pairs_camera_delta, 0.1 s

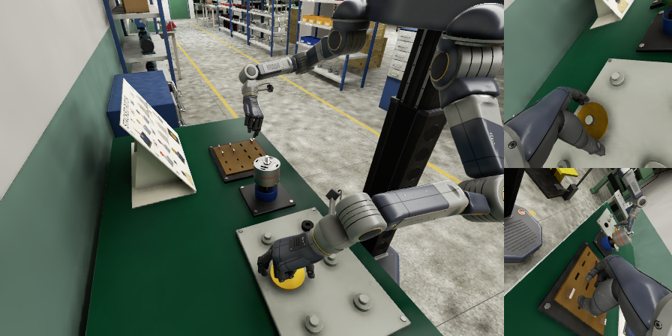R 1 -150 1080, -21 85 48, 40 52 -75, 19, tips 15 23 124, 15 71 125, 6 43 74, -10 40 66, -21 39 59. L 84 240 600, 2 82 58, 99 7 -12, 92, tips 15 6 125, 24 -100 126, 6 -100 125, -10 -40 66, -21 -39 60. Base. Camera 564, -1 -82 -58

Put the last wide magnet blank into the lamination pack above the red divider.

R: position x=-2 y=+7 z=+19 rotation rx=+0.0 ry=+2.3 rz=+1.5 grip=+1 thumb thumb_x=+0 thumb_y=+0 thumb_z=+0 index index_x=+0 index_y=+0 index_z=+0 middle middle_x=+0 middle_y=+0 middle_z=+0 ring ring_x=+0 ring_y=+0 ring_z=+0 little little_x=+0 little_y=+0 little_z=+0 | L: position x=+0 y=+1 z=+0 rotation rx=+0.1 ry=-0.1 rz=+0.0 thumb thumb_x=+0 thumb_y=+0 thumb_z=+0 index index_x=+0 index_y=+0 index_z=+0 middle middle_x=+0 middle_y=+0 middle_z=+0 ring ring_x=+0 ring_y=+0 ring_z=+0 little little_x=-1 little_y=+0 little_z=+0 | base forward=+0 left=+0 turn_left=+0.0
